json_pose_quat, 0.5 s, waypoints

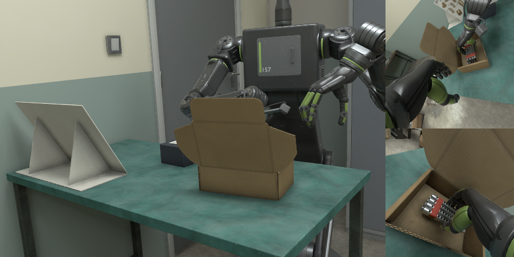R 505 13 54, 0 0 -100, 100 -4 0, 52, tips 16 11 124, 21 77 126, 4 78 126, -12 78 121, -27 72 109. L 544 235 212, 0 0 -100, -33 95 0, 60, tips 15 -9 124, 21 -84 125, 4 -84 125, -12 -85 122, -28 -87 110. Base. Camera 1534 389 399, -87 -46 -19, -46 89 -6
{"right": {"position": [0.505, 0.013, 0.054], "rotation": [0.001, -0.722, -0.692, 0.001], "gripper": 0.052, "thumb": [0.016, 0.011, 0.124], "index": [0.021, 0.077, 0.126], "middle": [0.004, 0.078, 0.126], "ring": [-0.012, 0.078, 0.121], "little": [-0.027, 0.072, 0.109]}, "left": {"position": [0.544, 0.235, 0.212], "rotation": [0.002, -0.165, 0.986, -0.001], "gripper": 0.060, "thumb": [0.015, -0.009, 0.124], "index": [0.021, -0.084, 0.125], "middle": [0.004, -0.084, 0.125], "ring": [-0.012, -0.085, 0.122], "little": [-0.028, -0.087, 0.110]}, "base": [0.000, 0.000, 0.000]}

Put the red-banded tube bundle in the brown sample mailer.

{"right": {"position": [0.505, 0.014, 0.047], "rotation": [0.001, -0.721, -0.693, 0.001], "gripper": 0.057, "thumb": [0.016, 0.007, 0.124], "index": [0.021, 0.081, 0.125], "middle": [0.004, 0.082, 0.125], "ring": [-0.012, 0.082, 0.121], "little": [-0.027, 0.076, 0.109]}, "left": {"position": [0.544, 0.236, 0.212], "index": [0.020, -0.083, 0.125], "middle": [0.004, -0.085, 0.125], "little": [-0.027, -0.086, 0.109]}}
